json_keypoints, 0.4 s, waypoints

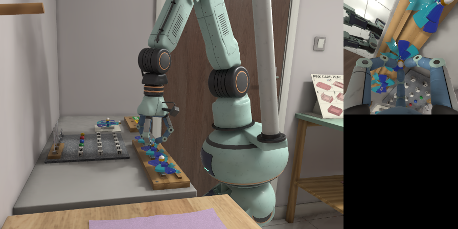R 264 197 60, 0 0 -100, 99 14 0, 19, tips 0 -17 132, 15 9 133, -15 9 133. Base. Camera 333 1022 314, -15 -97 -19, -99 14 4
{"arm": {"points": [263.5, 196.6, 180.2, 244.5, 194.0, 60.1, 283.2, 199.4, 60.2], "thumb": [0.0, -17.1, 132.2], "index": [15.3, 8.7, 132.7], "middle": [-15.3, 9.0, 132.5]}, "base": [0.0, 0.0, 0.000]}

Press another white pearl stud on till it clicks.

{"arm": {"points": [263.5, 196.6, 187.1, 253.9, 195.3, 67.1, 273.7, 198.0, 67.2], "thumb": [0.0, -5.5, 127.2], "index": [1.4, 0.2, 124.8], "middle": [-1.4, 1.3, 124.6]}, "base": [-0.2, 0.0, 0.000]}
